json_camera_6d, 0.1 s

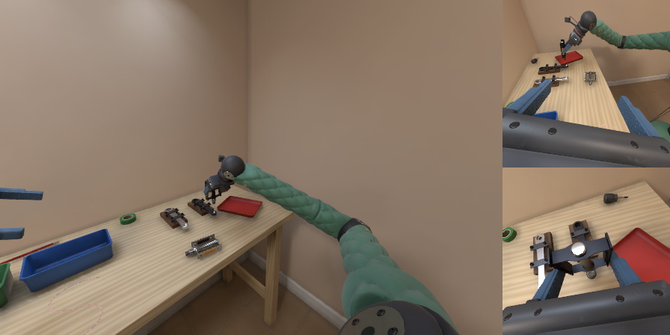R -165 99 811, -47 48 74, 77 -18 61, 70. L -477 95 384, 75 16 64, 51 48 -71, 110. Camera 1283, 1 -95 -30
{"right": {"position": [-0.165, 0.099, 0.811], "rotation": [-0.428, -0.860, 0.278, 0.769, -0.185, 0.612], "gripper": 0.070}, "left": {"position": [-0.477, 0.095, 0.384], "rotation": [0.425, -0.861, -0.281, 0.510, 0.484, -0.711], "gripper": 0.110}}

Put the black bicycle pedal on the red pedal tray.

{"right": {"position": [-0.151, 0.085, 0.816], "rotation": [-0.461, -0.869, 0.178, 0.593, -0.152, 0.791], "gripper": 0.060}, "left": {"position": [-0.477, 0.095, 0.384], "rotation": [0.425, -0.861, -0.281, 0.510, 0.484, -0.711], "gripper": 0.110}}
